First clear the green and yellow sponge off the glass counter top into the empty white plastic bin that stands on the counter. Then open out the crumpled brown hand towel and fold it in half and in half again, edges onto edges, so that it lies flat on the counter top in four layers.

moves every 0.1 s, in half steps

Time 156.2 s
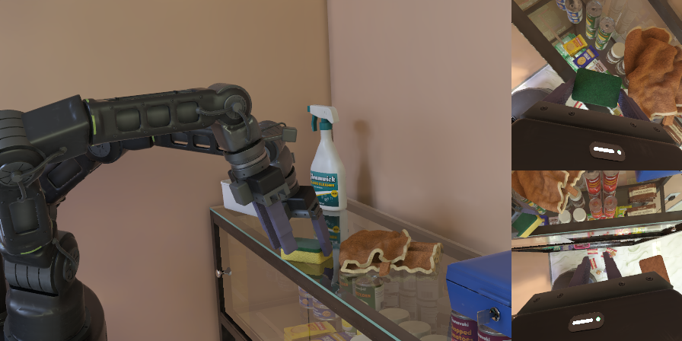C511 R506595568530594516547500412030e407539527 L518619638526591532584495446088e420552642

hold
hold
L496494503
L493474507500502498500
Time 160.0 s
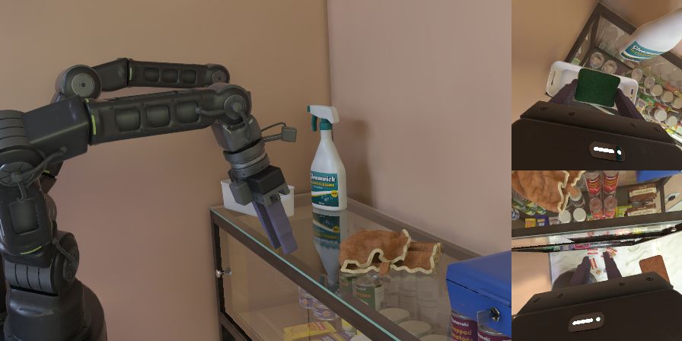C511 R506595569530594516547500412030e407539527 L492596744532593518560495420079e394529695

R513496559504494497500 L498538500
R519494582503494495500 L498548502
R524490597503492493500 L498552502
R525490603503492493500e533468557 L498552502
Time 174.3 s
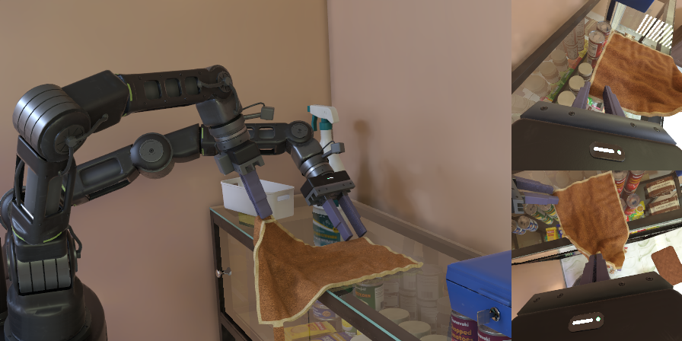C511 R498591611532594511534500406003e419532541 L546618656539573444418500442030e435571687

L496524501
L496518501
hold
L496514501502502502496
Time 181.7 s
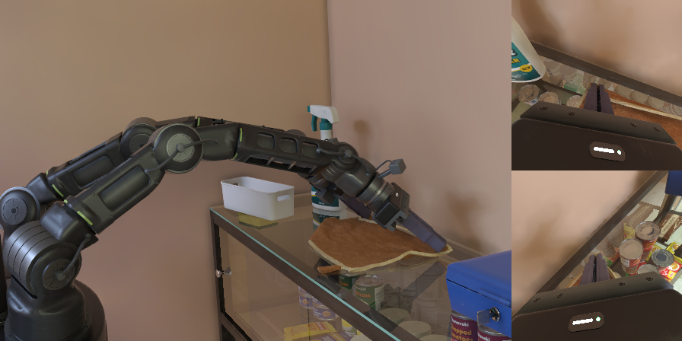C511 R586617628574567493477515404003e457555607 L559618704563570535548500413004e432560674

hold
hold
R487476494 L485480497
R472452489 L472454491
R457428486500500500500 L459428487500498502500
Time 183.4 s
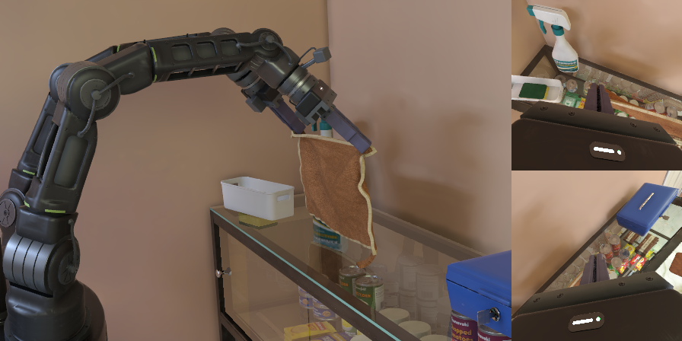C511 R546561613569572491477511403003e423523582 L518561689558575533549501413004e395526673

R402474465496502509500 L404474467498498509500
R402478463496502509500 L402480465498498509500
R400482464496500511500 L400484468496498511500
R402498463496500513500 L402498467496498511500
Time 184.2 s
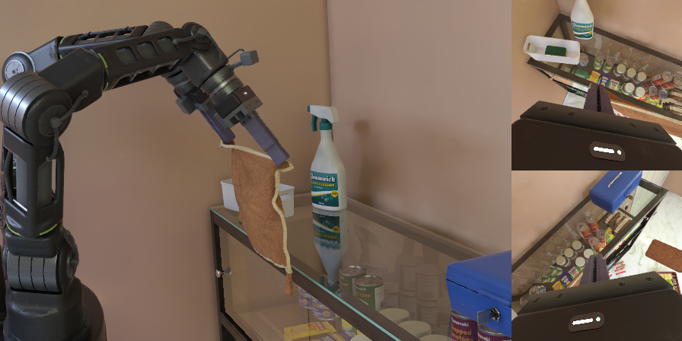C511 R506565598557581487476501403003e411527546 L479565675547584529550503413004e369520685

R465546486496500511500 L465548488498500509500
R480524493 L481526495
hold
L496500501500500502500
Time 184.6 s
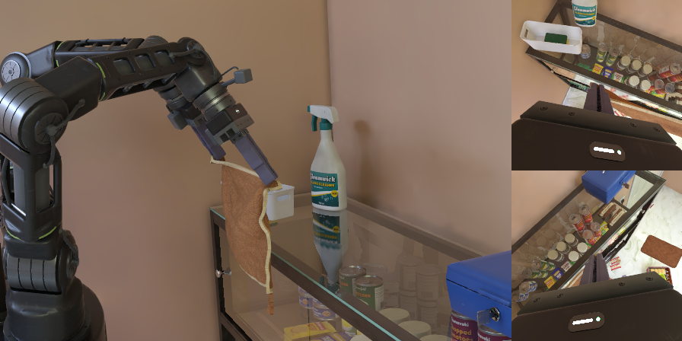C511 R502572596553583486476499403003e411529543 L474572673544586528549504413004e367520687

hold
hold
hold
hold
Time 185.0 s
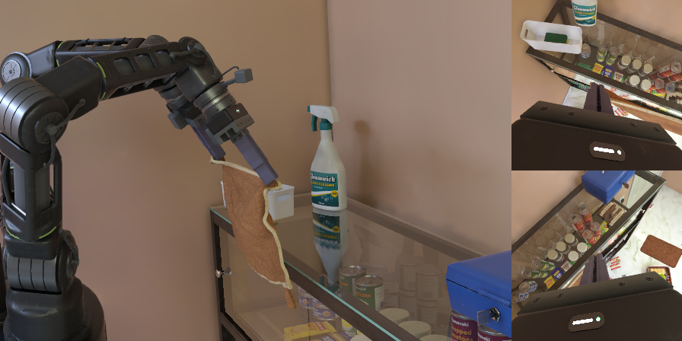C511 R502572596553584486476499403003e411528543 L474572673543586528549504413004e367520687

hold
hold
hold
hold
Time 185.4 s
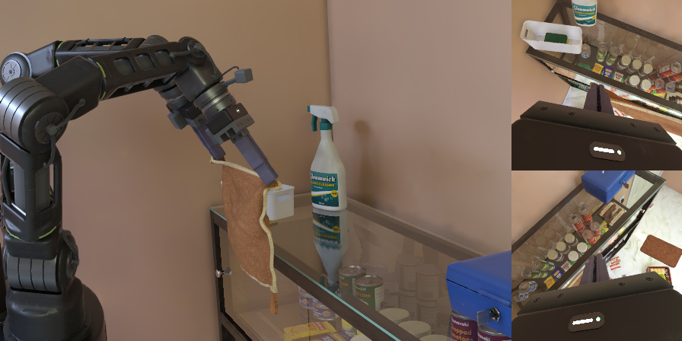C511 R502572596553584486476499403003e411528543 L474572673543586528549504413004e367520687

hold
hold
hold
hold
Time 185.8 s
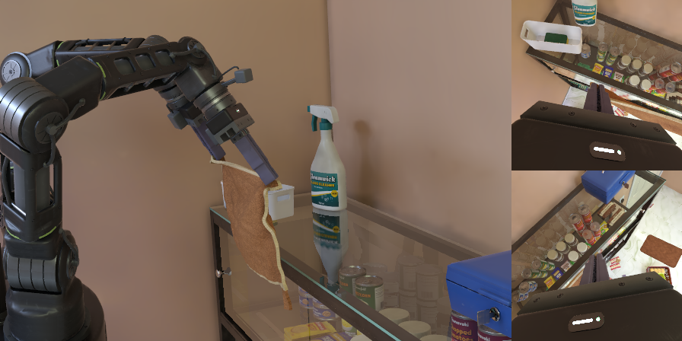C511 R502572596553584486476499403003e411528543 L474572673543586528549504413004e367520687

hold
hold
hold
hold
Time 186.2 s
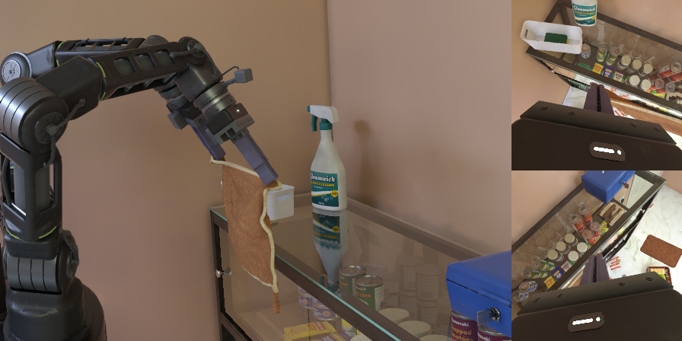C511 R502572596553584486476499403003e411528543 L474572673543586528549504413004e367520687

hold
hold
hold
hold
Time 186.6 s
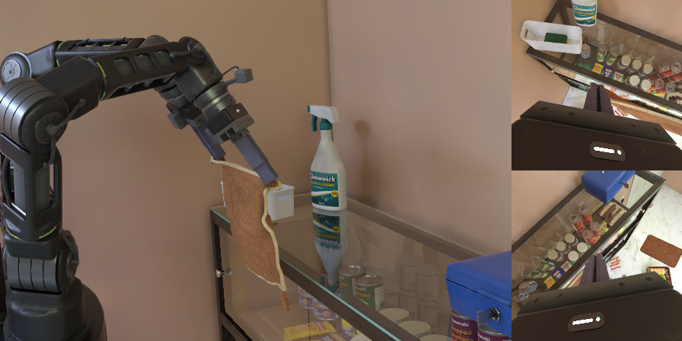C511 R502572596553584486476499403003e411528543 L474572673543586528549504413004e367520687

hold
hold
hold
hold
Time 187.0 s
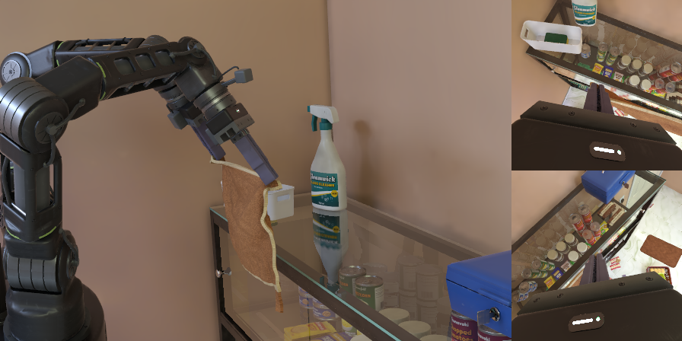C511 R502572596553584486476499403003e411528543 L474572673543586528549504413004e367520687

hold
hold
hold
hold
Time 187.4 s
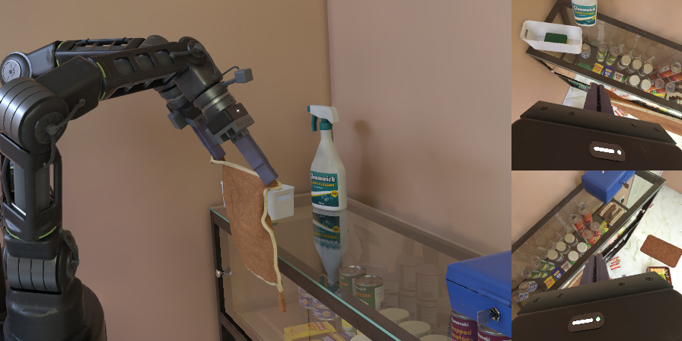C511 R502572596553584486476499403003e411528543 L474572673543586528549504413004e367520687

hold
R502526502498502500500e494494511 L503524504
R509554504e493490518 L509552506
R527572511 L527572513
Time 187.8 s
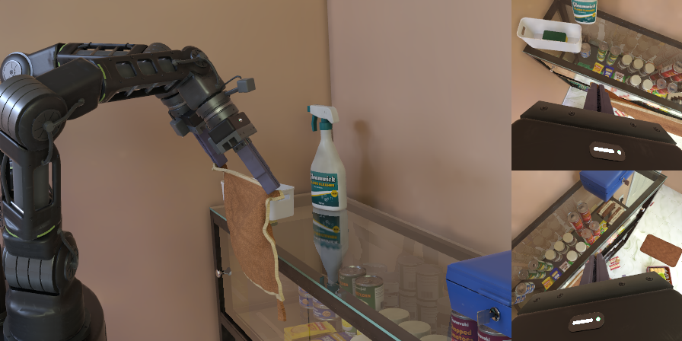C511 R503578597553584485475498403003e410527545 L475578674543586528549504413004e368520686

R544576516 L544578518500500498500
R565568522502502498500 L564568527502500498500e544500463
R580554528503502495500 L579554532501502496500e557504455
R587544531503502493500 L587544533503502495500
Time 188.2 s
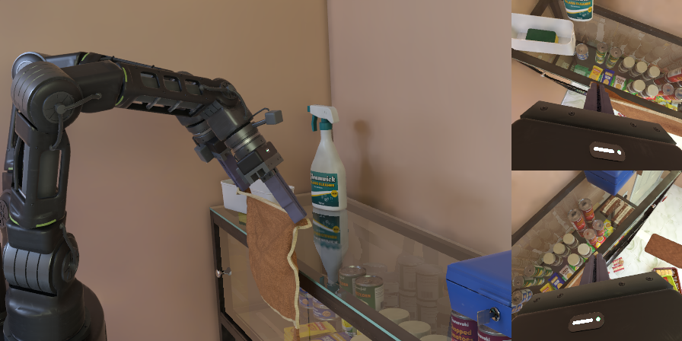C511 R517593602553583485474499403003e415523561 L489593679544585529549504413004e378521679

R589538530502500491500 L588540534503500493500
R591538530502500491500 L590542534502500491500
R589540530504500491500 L589542532502502491500
R591542532504498489500 L589542532502502491500
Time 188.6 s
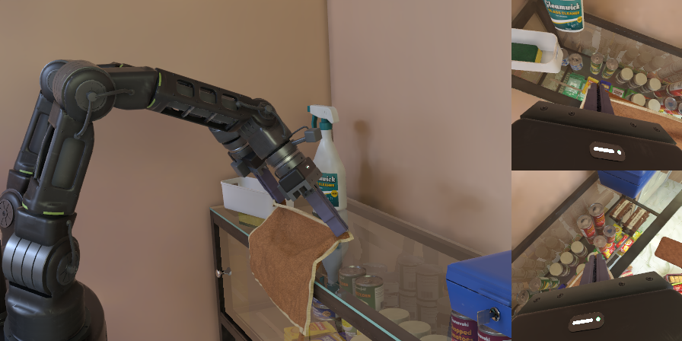C511 R537603609557581486473502404003e425524582 L509602686547583530549504413004e395526672

R591540532502498487500 L590540534502500491500
R591538532502498487500 L590538534504498489500
R593534531504498487500 L592536534504500489500
R593528531504498487500 L594530535504500487500
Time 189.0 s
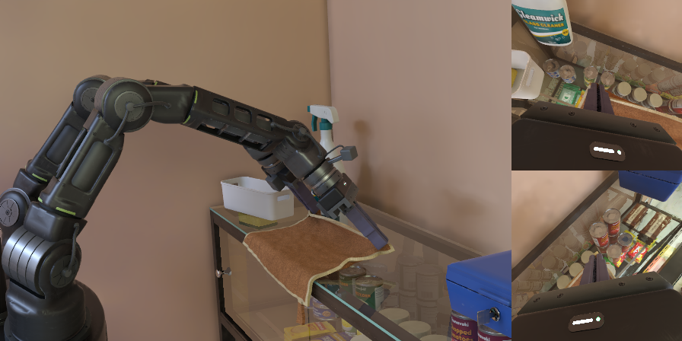C511 R557612616563577489474506404003e439533595 L530611694552579532549503413004e412536671

R596522533503498485500 L596526537506500487500
R598518535505500483500 L596520537505500485500
R594516533505500483500 L592516536505500485500
R576510526503498485500 L577512528506500487500
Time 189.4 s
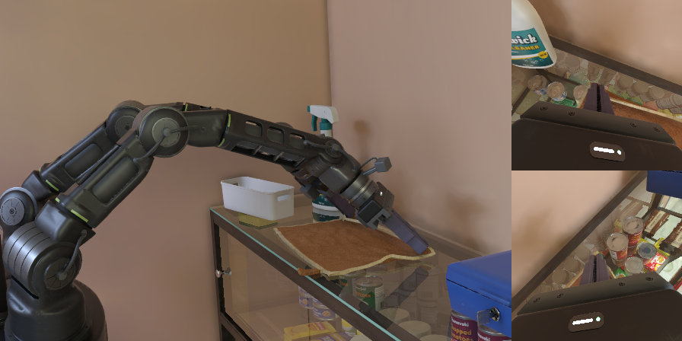C511 R579617624570571491476512404003e453548603 L551617702559573534549501413004e427552672

R554506518502498489500 L553508523504500491500
R528500509 L527502511
R509496502501500496500
hold
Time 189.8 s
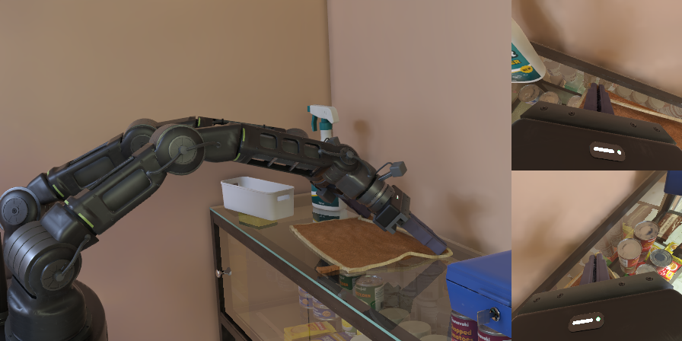C511 R586619627573568493477515404003e457555605 L559618704562570535549501413004e432561674

hold
R483480497501500494500 L486484501498500500500
R464462492504502489500 L473468497
R445442488506502487500 L460450493496500501500
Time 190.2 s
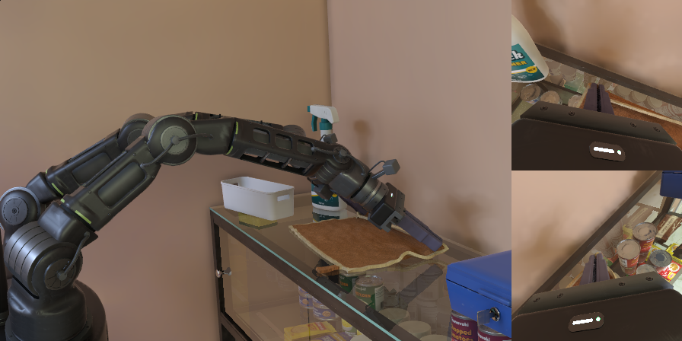C511 R583615626576565494477517404003e452549605 L556615704562570534548500413004e429556674

R434436484505500485500 L451440491494500501500
R427438481505500483500 L441438487494500503500
R423446480505500483500 L430444485494500503500
R419458481503500483500 L423456482494500503500
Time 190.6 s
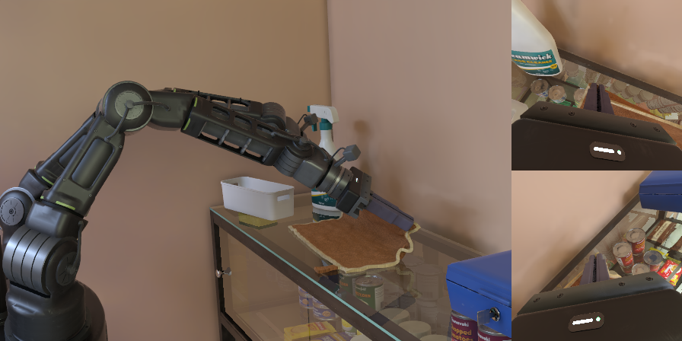C511 R567603622583555497481525405003e433534608 L544602701562572531548496412004e418541674

R417474481505500481500 L419472482495502505500
R419504482506502479500 L419506482495504505500
R426528483508502476500 L421540482494504503500
R438540485509500474500 L430560485496504503500
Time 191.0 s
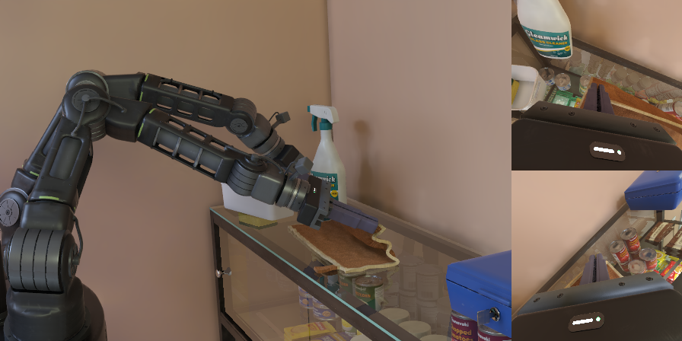C511 R550603618591542500485533407003e411541631 L527603696561575526546494411004e403530676

R448546485508498476500 L442564484496506503500
R461542487505498481500 L457556486498506502500
R474532491504500487500 L470540491
R487516494501500494500 L483520495500502502500
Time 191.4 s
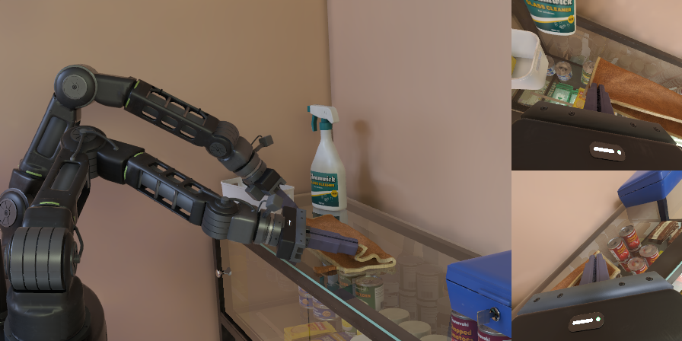C511 R541612615596528503491539408003e405562647 L517616693561576523542493410004e399528675

R495506497500500498500
R498502498
hold
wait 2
L500498498
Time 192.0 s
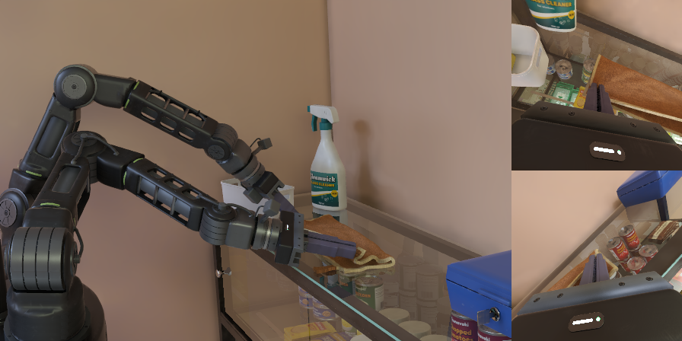C511 R540613615596527503492539408003e405563648 L516616693561576522542493409004e399528675

R500498498
hold
hold
R498498498500500500527 L498498498500500500524
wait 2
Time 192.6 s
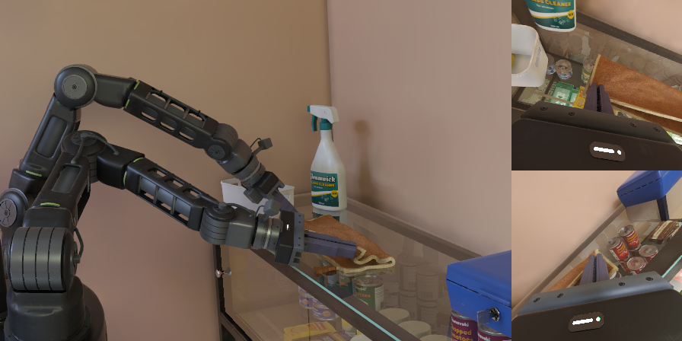C511 R541613615596527503492539408003e405563648 L517616693561576522542493409004e399528675

hold
hold
hold
hold
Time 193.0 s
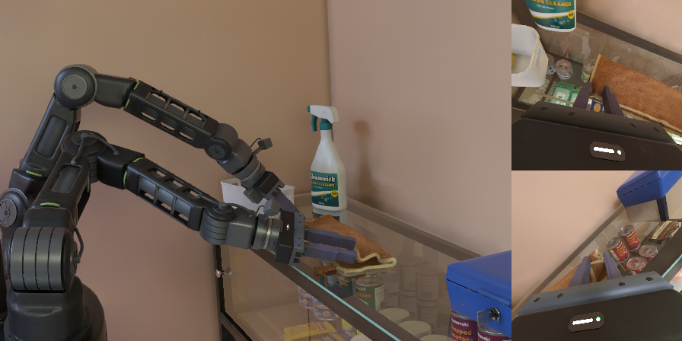C511 R541613615596527503492539408030e405563648 L517616693561576522542493409028e399528675

hold
R496496499 L498494498
R484478493 L489472498
R470458493500498500500 L479446498
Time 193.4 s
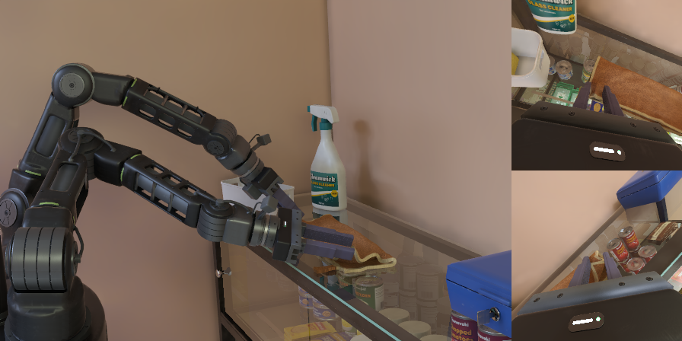C511 R539611614596527503492539408030e403561647 L516614693561576522542493409028e397527675

R462448513495494507500 L462426501499502504500
R464450535486488515500 L446418506498504513500
R473466550483486519500 L430426519498506521500
R483482560482484522500 L418440531497508527540
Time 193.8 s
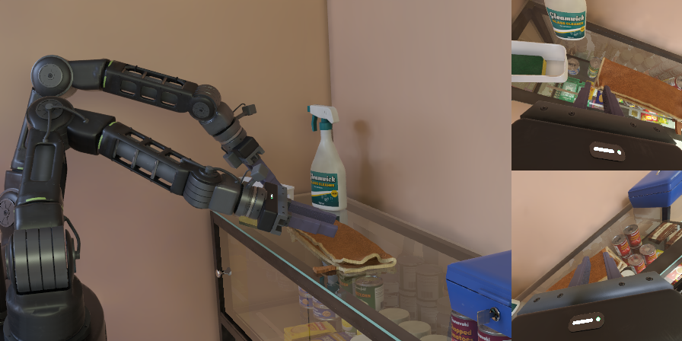C511 R532601623592539508497529404030e393544635 L502596696553583519539496408028e385523683

R488486565480482524500 L417454548496508531540
R488488565480484524500 L420468562494508532540
R490490565482484522500 L429486576493506530540
R490490569482482522500 L439498587493502528540
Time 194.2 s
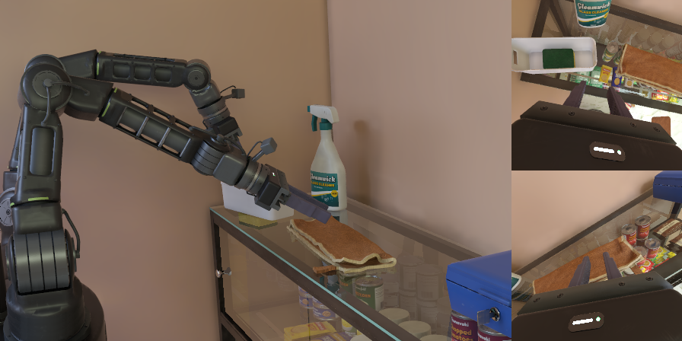C511 R529599638582555513506513401030e399526610 L486591710534593512535499406053e379523691

R491490571482484524500 L444506594492500524540
R489488571484486525500 L450510591494500521540
R488492578487486527500 L459508575495500517540
R490500587487484529500 L469504553496500513535
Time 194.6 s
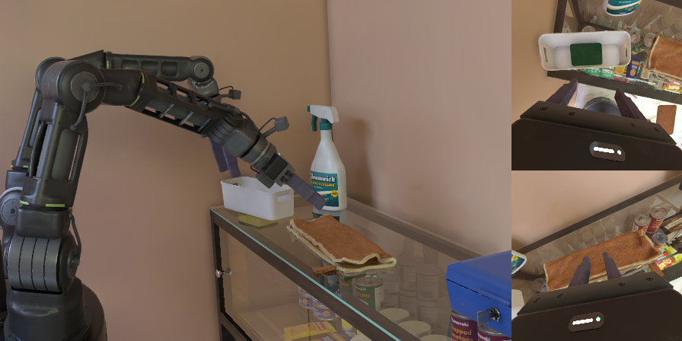C511 R527597655569572513515503401030e416523595 L476592728520598507534499406089e382525695

R491510593487486529500 L481502528498498509500
R494516597489488530500
R496518598493490530500
R500522596495494527500 L500498498
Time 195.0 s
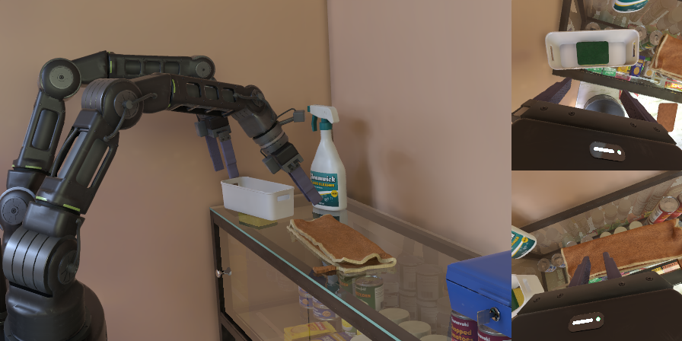C511 R526600674552585511523499403030e430533609 L474593731518598506535499406110e383525695

R500524587497496525500
R502528575498496521500
R502532557498496513500
R504536542501498506500
